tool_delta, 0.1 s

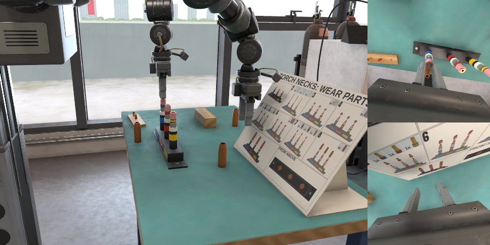R 195 282 902, 0 100 0, 14 0 -99, 45. L -74 242 1068, 0 100 0, 18 0 -98, 17. Base. Camera 414, 0 31 95, 100 -1 0

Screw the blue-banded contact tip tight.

R500500500 L500500500500500500517 B500500500
